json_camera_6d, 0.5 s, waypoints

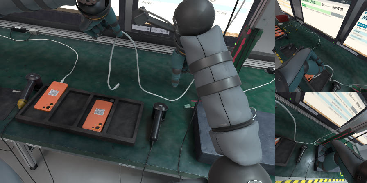R 107 -35 506, -8 74 66, 46 -57 69, 14, tips 15 27 124, 15 67 125, 6 43 74, -10 40 66, -21 39 60. L -58 -162 519, 45 33 83, 73 40 -56, 0, tips 15 -38 125, 16 -53 126, 7 -45 63, -10 -43 56, -22 -42 51. Camera 1409, 8 -74 -66
{"right": {"position": [0.107, -0.035, 0.506], "rotation": [-0.887, -0.356, 0.295, 0.456, -0.566, 0.687], "gripper": 0.014, "thumb": [0.015, 0.027, 0.124], "index": [0.015, 0.067, 0.125], "middle": [0.006, 0.043, 0.074], "ring": [-0.010, 0.040, 0.066], "little": [-0.021, 0.039, 0.060]}, "left": {"position": [-0.058, -0.162, 0.519], "rotation": [0.514, -0.856, 0.057, 0.728, 0.400, -0.558], "gripper": 0.000, "thumb": [0.015, -0.038, 0.125], "index": [0.016, -0.053, 0.126], "middle": [0.007, -0.045, 0.063], "ring": [-0.010, -0.043, 0.056], "little": [-0.022, -0.042, 0.051]}}

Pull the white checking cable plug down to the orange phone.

{"right": {"position": [0.107, -0.035, 0.506], "rotation": [-0.887, -0.355, 0.296, 0.455, -0.566, 0.687], "gripper": 0.014, "thumb": [0.015, 0.027, 0.124], "index": [0.015, 0.067, 0.126], "middle": [0.006, 0.043, 0.074], "ring": [-0.010, 0.040, 0.066], "little": [-0.021, 0.039, 0.059]}, "left": {"position": [-0.058, -0.161, 0.519], "rotation": [0.514, -0.856, 0.057, 0.728, 0.400, -0.558], "gripper": 0.000, "thumb": [0.016, -0.054, 0.120], "index": [0.019, -0.038, 0.121], "middle": [0.007, -0.045, 0.063], "ring": [-0.010, -0.042, 0.056], "little": [-0.021, -0.041, 0.051]}}
